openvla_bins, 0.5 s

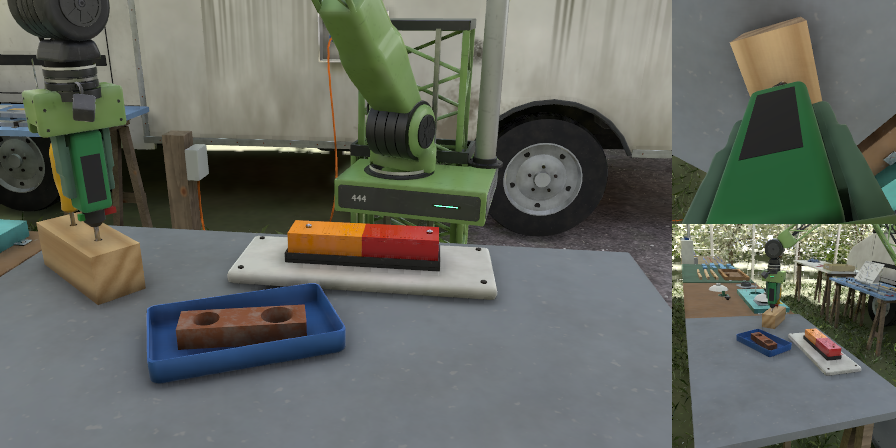R -336 -44 808, 0 93 37, -71 26 -65, 41. Base. Camera 383, -1 -94 -35

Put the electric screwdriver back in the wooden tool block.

128 128 128 128 128 129 171 128 128 128
